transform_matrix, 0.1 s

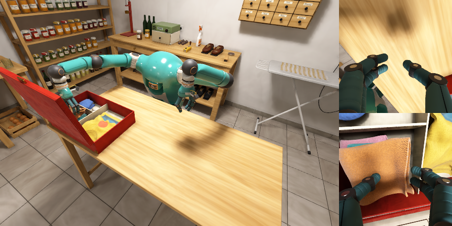R 711 -209 95, 7 15 -99, 1 99 15, 57, tips 0 -38 146, 12 36 147, -12 36 146. L 439 394 194, -1 0 -100, 86 -50 -1, 28, tips 0 23 145, 12 -22 147, -12 -22 147. Base. Camera 1081 647 714, -69 -36 -63, -50 86 5
right matrix: -0.998 0.010 0.070 0.711 0.021 0.988 0.153 -0.209 -0.067 0.154 -0.986 0.095; gripper: 0.057; thumb: 0.000 -0.038 0.146; index: 0.012 0.036 0.147; middle: -0.012 0.036 0.146
left matrix: 0.502 0.865 -0.009 0.439 0.865 -0.502 -0.002 0.394 -0.007 -0.006 -1.000 0.194; gripper: 0.028; thumb: 0.000 0.023 0.145; index: 0.012 -0.022 0.147; middle: -0.012 -0.022 0.147
base: 0.000 0.000 0.000

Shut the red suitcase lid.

right matrix: -0.997 0.010 0.072 0.710 0.020 0.990 0.141 -0.205 -0.070 0.142 -0.987 0.096; gripper: 0.056; thumb: 0.000 -0.037 0.146; middle: -0.012 0.037 0.146
left matrix: 0.502 0.865 -0.008 0.438 0.865 -0.502 -0.003 0.395 -0.007 -0.006 -1.000 0.194; gripper: 0.027
